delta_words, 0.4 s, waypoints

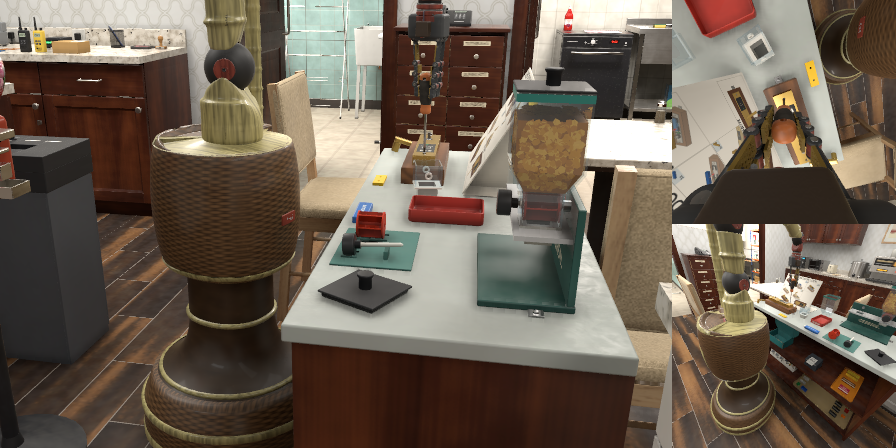R 226 240 1722, 0 100 0, -88 0 48, 31. Base. Camera 1241, 0 33 94, 100 0 0

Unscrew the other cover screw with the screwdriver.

R right 4 down 3 near 1 ccw 51 close 30
